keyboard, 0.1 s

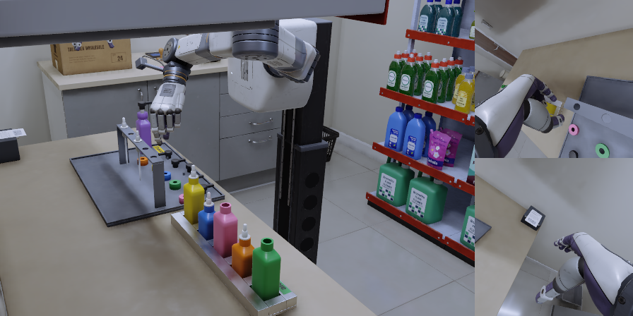R -498 315 1735, 0 100 0, -90 0 -43, 96, tips 15 -12 123, 21 106 124, 4 106 125, -13 107 122, -28 104 102. L -184 442 1169, -1 100 -2, 21 2 98, 18, tips 15 -24 125, 15 -70 125, 6 -44 72, -10 -41 65, -22 -40 58. Base. Camera 640, 1 39 92, 100 -1 0

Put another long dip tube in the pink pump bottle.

L> a14 r1 w19 x1 middle 0 0 1 ring 0 1 1
